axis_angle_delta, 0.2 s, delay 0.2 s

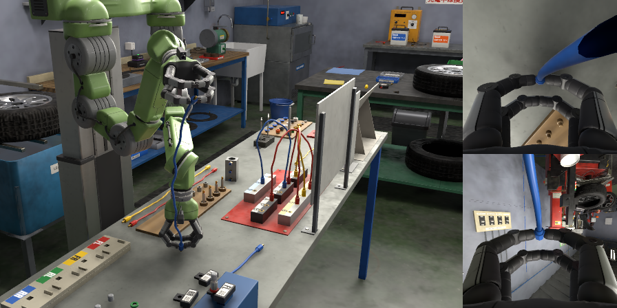R 569 -425 494, 71 -65 -27, 67 74 -1, 9, tips 18 -13 130, 18 13 130, -18 5 129, -18 -5 129. L 423 -271 12, -2 -2 -100, -88 -48 3, 9, tips 20 13 130, 18 -12 131, -18 -5 129, -18 5 129. Base. Camera 1088 -1292 720, -42 84 -34, 89 45 1

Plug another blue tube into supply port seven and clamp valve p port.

right position: -1.1 -2.1 0.2; rotation: 0.59 0.58 -0.56 0.4; gripper: 0.0; thumb: 0.0 0.8 -0.5; index: -0.2 -1.3 -0.8; middle: 0.0 -1.1 -0.7; ring: 0.0 1.0 -0.7
left position: 0.0 0.3 1.0; gripper: 0.0; thumb: -0.2 -1.8 -1.3; index: 0.0 3.0 -2.3; middle: 0.0 2.5 -2.2; ring: 0.0 -2.5 -2.1
base: 0.0 0.0 0.0
